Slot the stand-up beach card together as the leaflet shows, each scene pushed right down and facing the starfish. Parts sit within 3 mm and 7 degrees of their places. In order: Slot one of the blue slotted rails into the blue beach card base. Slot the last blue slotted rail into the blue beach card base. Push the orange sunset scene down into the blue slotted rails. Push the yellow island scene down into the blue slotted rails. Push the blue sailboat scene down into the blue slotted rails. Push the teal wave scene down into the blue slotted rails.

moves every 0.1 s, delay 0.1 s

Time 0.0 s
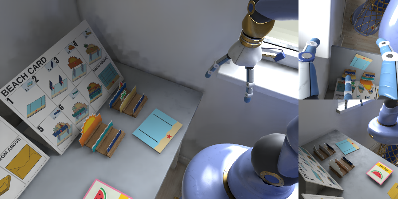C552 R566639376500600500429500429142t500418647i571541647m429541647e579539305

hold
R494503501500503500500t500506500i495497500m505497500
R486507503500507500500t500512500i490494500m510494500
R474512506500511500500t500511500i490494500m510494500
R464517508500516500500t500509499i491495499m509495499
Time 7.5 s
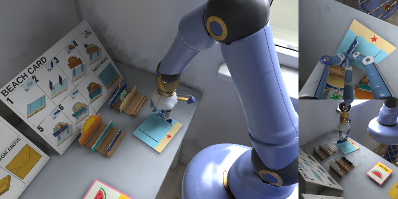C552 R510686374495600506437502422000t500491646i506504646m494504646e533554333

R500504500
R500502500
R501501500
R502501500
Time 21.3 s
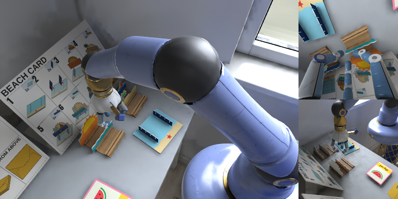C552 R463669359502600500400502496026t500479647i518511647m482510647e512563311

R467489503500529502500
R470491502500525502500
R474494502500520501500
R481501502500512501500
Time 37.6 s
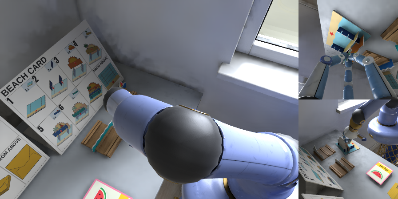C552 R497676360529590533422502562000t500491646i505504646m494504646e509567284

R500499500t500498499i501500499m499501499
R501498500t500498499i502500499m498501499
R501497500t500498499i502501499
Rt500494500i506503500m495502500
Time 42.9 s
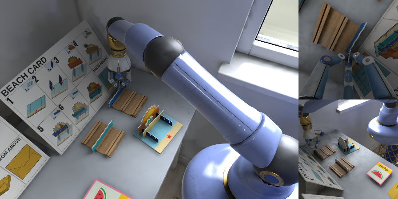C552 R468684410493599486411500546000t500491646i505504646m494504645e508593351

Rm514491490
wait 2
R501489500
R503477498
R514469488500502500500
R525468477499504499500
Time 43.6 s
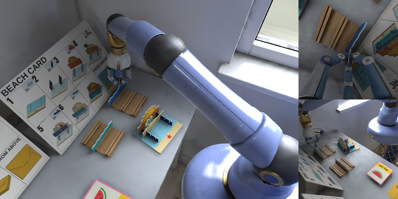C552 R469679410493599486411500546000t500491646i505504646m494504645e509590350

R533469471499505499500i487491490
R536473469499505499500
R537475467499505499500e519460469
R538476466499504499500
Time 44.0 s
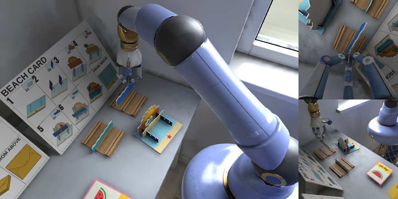C552 R481667399492599487414500551000t500491646i505504646m494504645e515570339

R538476467499504498500
R537476467498505498500
R537479466498506498500
R537487467498506498500i486491490m514491491
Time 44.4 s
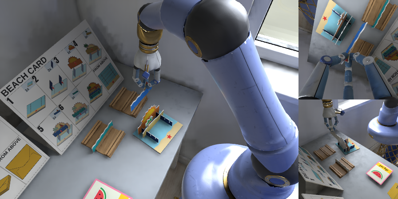C552 R497656384492599487418501557000t500491646i505504646m494504645e527554326

R531509473499504499500
R521532481e499500498
R510544491
R504545497
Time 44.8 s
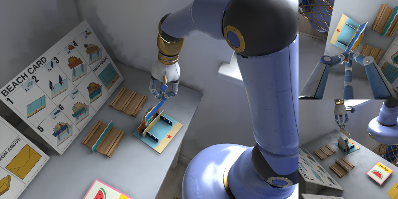C552 R510659373492599487421502562000t500491646i505504646m494504645e536548320

R502535500500500499500
R501523500
R500511500
R500503500
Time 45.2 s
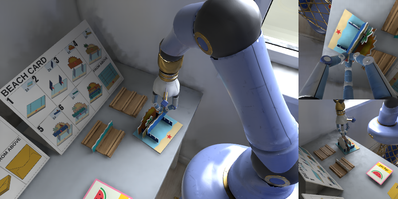C552 R510675372494599486421504562000t500491646i505504646m494504645e528554326

hold
hold
R499499496
R498499492500499500500
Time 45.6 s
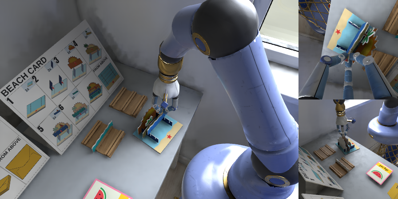C552 R510676372493599486421503562000t500491646i505504646m494504645e527554326

R499501494
R500504498
R500508500
R500510500
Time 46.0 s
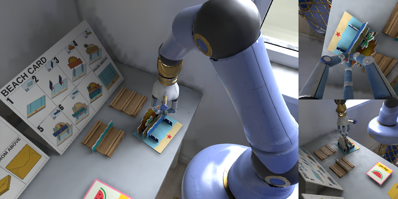C552 R510676370494599486421503561000t500491646i505504646m494504645e528554325

R500510500
R500509500
R500509500
R500508500
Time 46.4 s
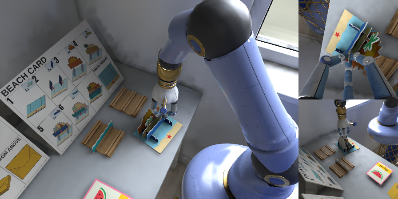C552 R510681370494599486421503561000t500491646i505504646m494504645e526556327

R500506500
R500505500
R500503500
hold
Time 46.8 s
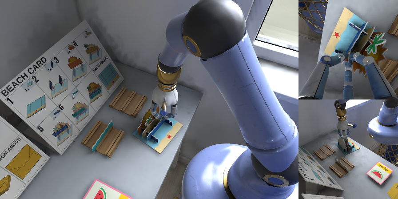C552 R510684370494599486421503561000t500492646i505504646m494504645e524557329

hold
Rt500506497i493495496m507495496
R501500500t500499500i499500500m501500500
Ri501500500m499500500
R500500500t500499500i501501500m499501500
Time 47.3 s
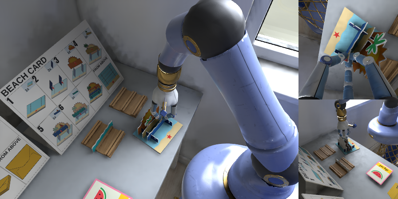C552 R510684370493599486421503561001t500491646i506505646m494505646e524557329

R500499500t500499499i502501499m498501499
Rt500498499i502501499m498501499
Rt500494500i506503500m495502500
Rm495502501
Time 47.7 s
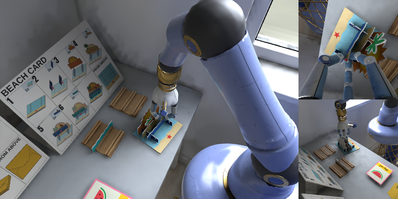C552 R510683370493599486421503561005t500488646i508506646m492506645e525557329

Rt500497501i505502501m495502502
Rt500499500m497501501
hold
R500499500
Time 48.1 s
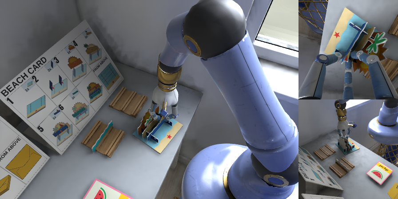C552 R510683370493599486421503561016t500484647i513508646m487508647e525557329

R500491500i501500500
R500481500
R498468499e512486482
R494459498t500498500i502501500m498501500e516484477
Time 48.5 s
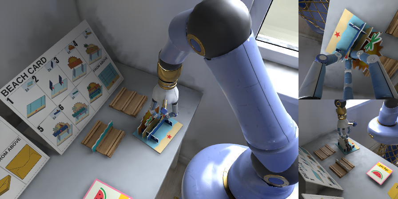C552 R510679370493599486421503561017t500483646i514508646m486508647e527555327

R481463493501499499500t500496500i504502500m496502500
R467475488502497499500
R456491485503496499500
R453503484503495499500t500499500
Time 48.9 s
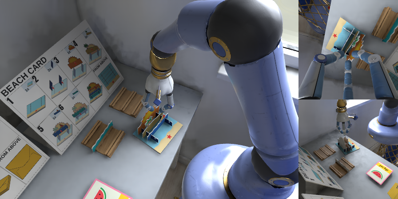C552 R502665367494599488420502559023t500480646i517510646m483510647e531550317

R452510484503495499500
R452511484503496499500
R452511484504496500500e473517486
R452511483504495500500
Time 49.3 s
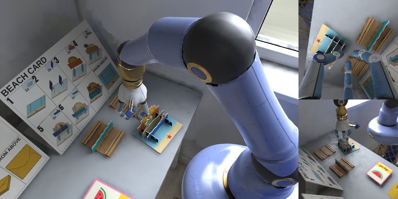C552 R482668360498600492416502554025t500479646i518510647m482510647e521555313

R452512483504495500500
R453512484504495500500
R457515486503496500500
R462519487502497500500
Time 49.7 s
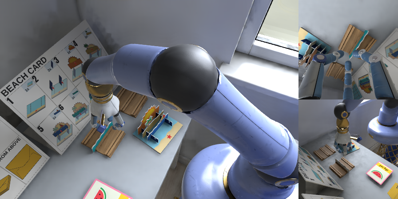C552 R462673353500600498412501548025t500479646i518510647m482510647e510564307

R476519492
R491517497501499501500
R499511500
hold
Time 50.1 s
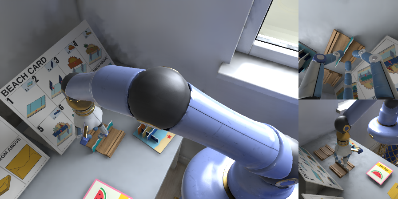C552 R451681349500600500411500546025t500479646i518510647m482510647e503572306

hold
R501500501
hold
R502506500
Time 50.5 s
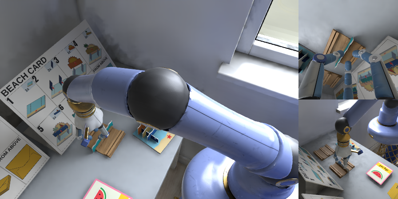C552 R451682350500600500411500546025t500479646i518510647m482510647e503573306

R504513499499500500500t500501500i499499500m502499500
R503517500
R502516500t500505498i494497497m506496497e494508501
R501510500t500503500i497499500m502499500e496505499
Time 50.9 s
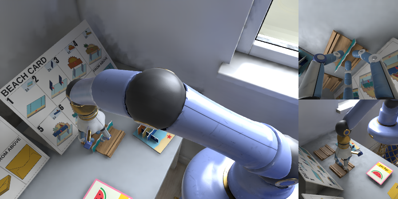C552 R452687349500600499411500546024t500480646i518510647m483510647e501574307

R500503500500500501500t500503499i496498498m504498498e499502499
R500500500t500498501i502501501m498501501
Rt500499500i500500501m501500500
Rt500504499i496497498m505497498
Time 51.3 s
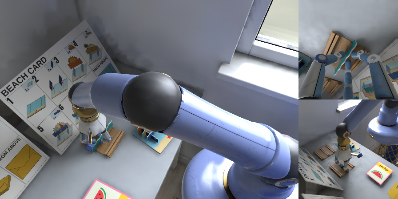C552 R452690349499600499411500546016t500483646i514508645m487508645e500576307

Rt500503501i499499501m501499501
Rt500503501i497498501m502499501
Rt500502501m501499502
Rt500505500i497498500m503498500
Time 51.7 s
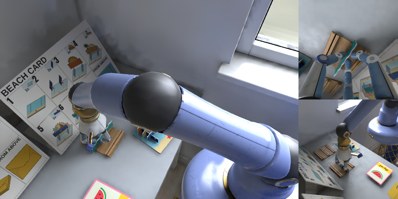C552 R452690349499600499411500546013t500485646i513507646m488507646e500576307

Rt500505500i495498500m504498500
Rt500505500i495498500m504498500
Rt500500499i496498500m504498500
Rt500499500i495497500m499500500
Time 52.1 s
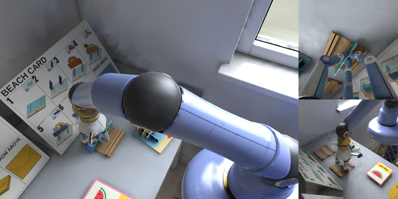C552 R452690349499600499411500546005t500490647i509506647m491505647e500576307

Rt500504498i496497497m504497497
Rt500510496i491494494m510494494
Rt500515493i486491489m516491490
R500499500i485490489m516491490
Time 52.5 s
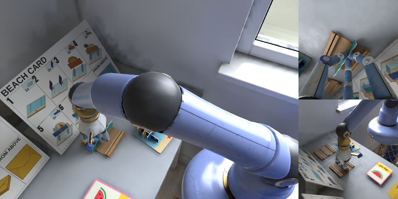C552 R452690349499600499411500546001t500490646i506504646m493505646e500576307

R500490500
R501478500
R503465500
R505454500
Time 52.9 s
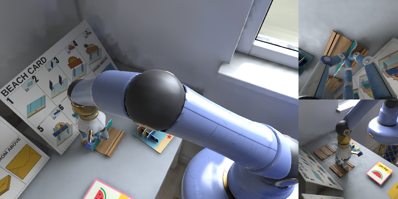C552 R453685349499600499411499546000t500491646i506504646m494504646e502573306

R513450502499501499500
R523453503499502499500
R536466505499504499500
R548481506499506499500i486491490e529475497
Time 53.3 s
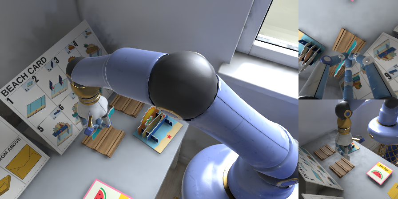C552 R458665350499600499412499547000t500491646i506504646m494504646e513562304

R553493507499506498500
R555498507499506498500
R556501507499506498500
R556502507499506498500
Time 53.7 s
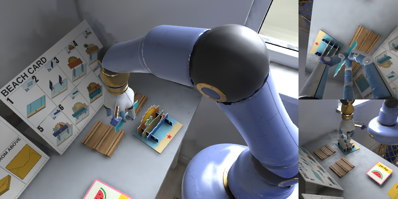C552 R479660353499600498416500554000t500491646i506504646m494504646e526551304

R553509507499506498500
R550518506499505498500
R535530505500503499500
R517540502
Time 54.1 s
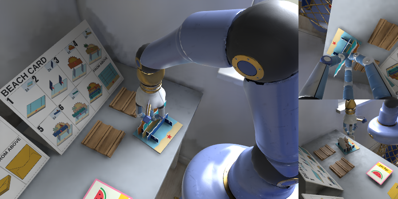C552 R502664356500600497421502561000t500491646i506504646m494504646e535546308

R506537501e473516510
R502526500500500499500e479513507
R501513500
hold
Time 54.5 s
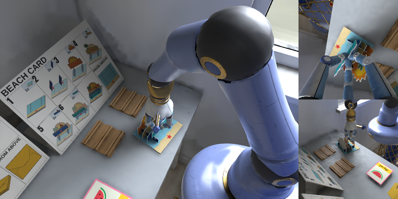C552 R506678356501600497421503562000t500491646i506504646m494504646e526552312

R500501500
hold
hold
R500501498502501501500
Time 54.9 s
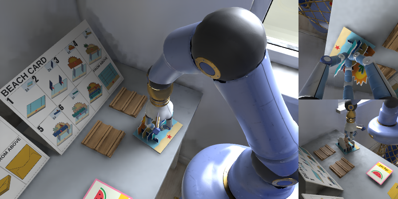C552 R507680357501600497421503562000t500491646i506504646m494504646e526552313

R500503497504501502500
R501504497
R501504499
R500507500501500500500
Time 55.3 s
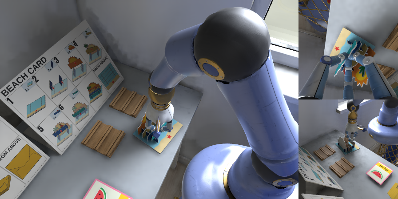C552 R507681356499600500422499562000t500491646i506504646m494504646e526552312

R500510500
R500511500
R500509500
R500508500
